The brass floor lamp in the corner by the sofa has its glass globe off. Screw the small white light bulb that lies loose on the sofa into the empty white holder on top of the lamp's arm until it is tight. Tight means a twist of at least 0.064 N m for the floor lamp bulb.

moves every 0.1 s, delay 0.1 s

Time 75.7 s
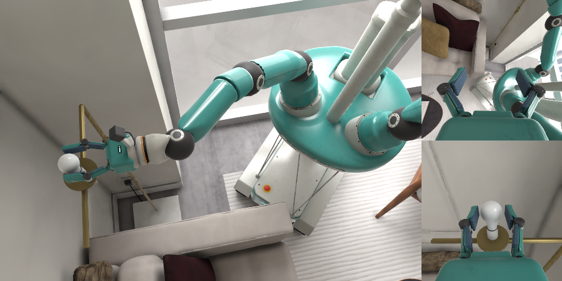C566 R424669310402496479479500598057e522692378 L629683293420560511484462591096e677662357

R500502499500495500500
R500502499500488500500
R500501501500482500500
R501502501500480500500
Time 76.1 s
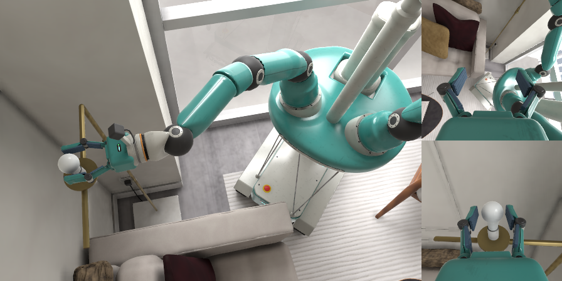C566 R423669310405496468468500595056e521686386 L629683292420560511484462591096e677662357

R501503500500479500500
R500504498501479500500
R500503499501479500500
R501503500500480500500
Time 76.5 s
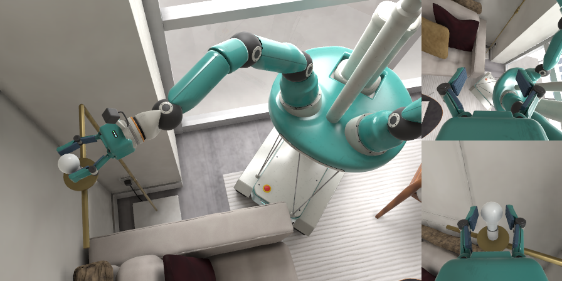C566 R423669310417496445445500583056e519683395 L629683293420559511484462591096e677662357

R501503501500480500500
R502504500500479500500
R502505500500479500500
R501505499500480500500
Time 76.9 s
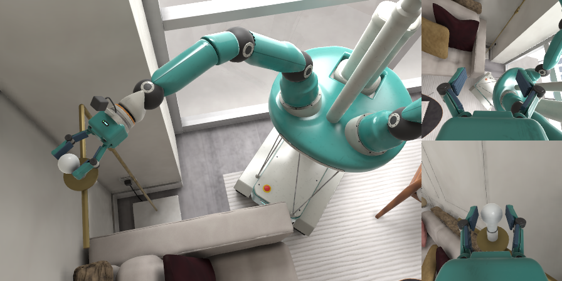C566 R423668310440496420420500560056e513686400 L629683293420559511484462591096e677662357

R501504499500484500500
hold
hold
R502502500
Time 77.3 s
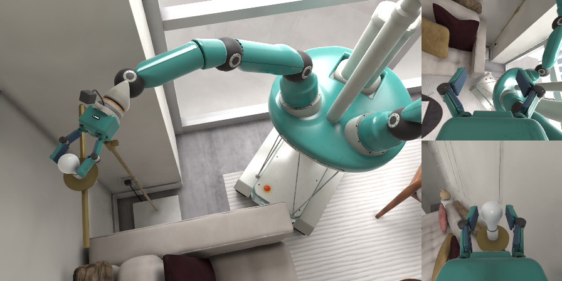C566 R423669310455497411411500545056e508692398 L628683292420560511484462591096e677662357

R501502500500500500460
R500503500500500500460
R501503499500500500460
R502503499500500500460
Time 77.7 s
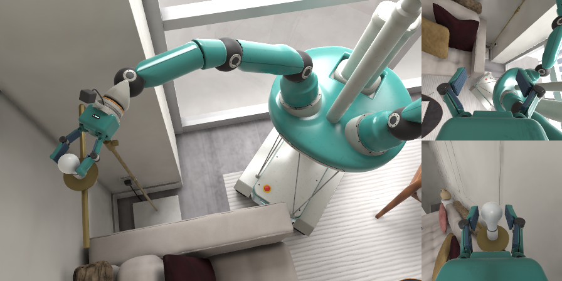C566 R423669310455496411411500545045e508692398 L629683293420560511484463591096e677662357

R501502499500500500460
R501502499500500500490
R501502499500504500490
R501501499499512500490
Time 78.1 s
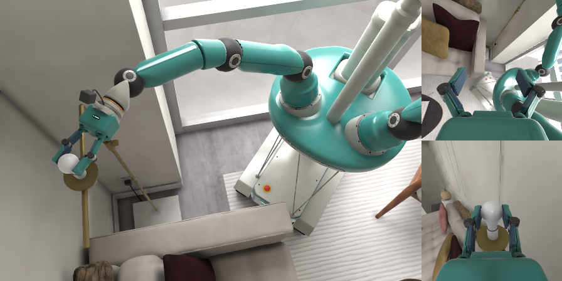C566 R423669310455497411411500545040e509691398 L629683293420560511484463591096e677662357

R501501499499518500500
R501501499500521500500
R501502499500521500500
R502502499500520501500
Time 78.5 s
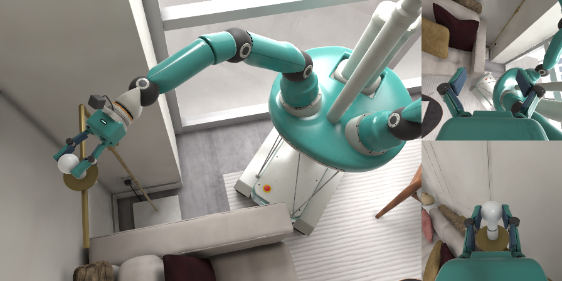C566 R423669310433497426426500567040e516683399 L629683293420560511484463591096e677662357

R502502499499520501500
R501502499500520501500
R501502499500520500500
R501501499500520500500
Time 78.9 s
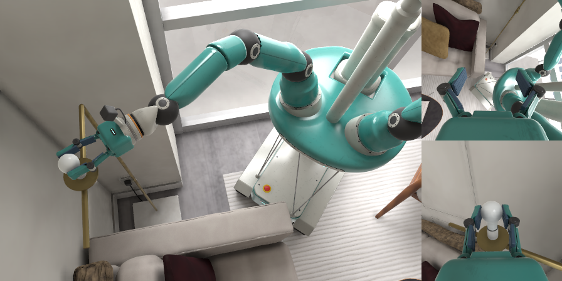C566 R423669310415496448448500585040e520683392 L629683292420560511484463591096e677662357

R501501499500520501500
R501501500500522501500
R502502500500519500500
hold
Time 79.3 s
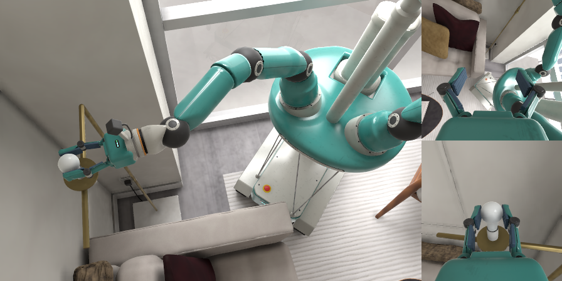C566 R423669310404496473473500596041e521691379 L628683292420560511484463591096e677662357

R504502501
hold
hold
R504502501500503501520
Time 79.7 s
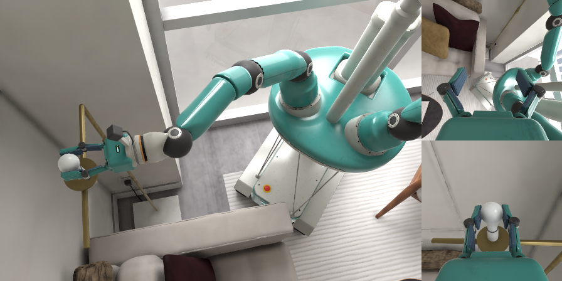C566 R423669310403497476476500597040e521692378 L628683292420560511484462591096e677662357

hold
hold
hold
hold
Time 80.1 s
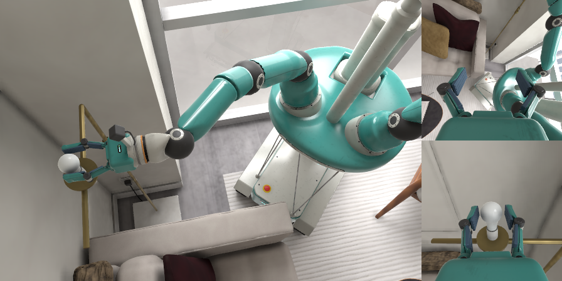C566 R424669310402496479479500598060e522692378 L629683293420559511484462591096e677662357

hold
R505502499500500500508
R513502502
R523502505500500500525
